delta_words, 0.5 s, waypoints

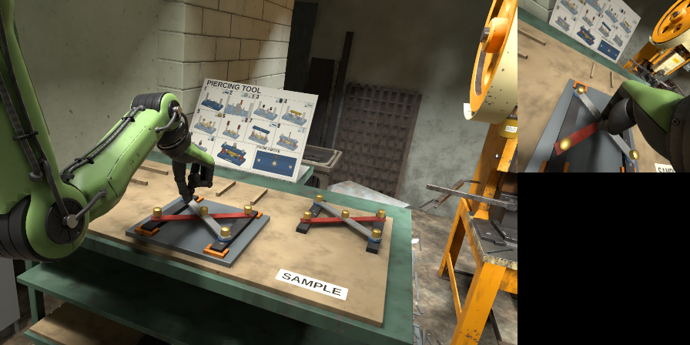R -115 338 755, 0 100 0, 60 0 80, 0, tips 12 39 124, 17 48 125, 7 43 71, -10 41 63. Base. Camera 427, 3 34 94, 99 -10 0

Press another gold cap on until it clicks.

R left 65 down 2 near 18 ccw 11 open 1t502505499i500500500m500500498r500501498 B500500500
